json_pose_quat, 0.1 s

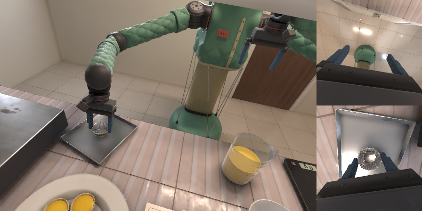R 919 -487 39, 18 2 -98, 9 -100 -1, 67. L 640 43 304, 0 0 -100, 0 -100 0, 110. Camera 1336 -211 540, -78 -12 -62, -23 97 11
{"right": {"position": [0.919, -0.487, 0.039], "rotation": [0.007, -0.995, -0.045, -0.089], "gripper": 0.067}, "left": {"position": [0.640, 0.043, 0.304], "rotation": [0.001, -1.000, 0.000, 0.001], "gripper": 0.110}}

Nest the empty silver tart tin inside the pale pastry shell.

{"right": {"position": [0.918, -0.487, 0.038], "gripper": 0.088}, "left": {"rotation": [0.001, -1.000, 0.000, 0.000]}}
